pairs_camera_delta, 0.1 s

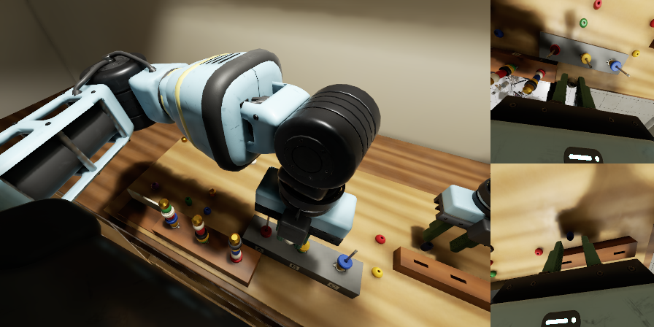R 387 149 413, 0 68 73, 89 34 -31, 35. L 73 116 339, 1 68 74, 89 32 -31, 18. Base. Camera 1268, 0 -68 -74

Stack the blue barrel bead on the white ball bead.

R: position x=+0 y=+0 z=+0 | L: position x=-19 y=-36 z=+8 rotation rx=+0.1 ry=-0.3 rz=+0.2 grip=-6 | base forward=+0 left=+0 turn_left=+0.0
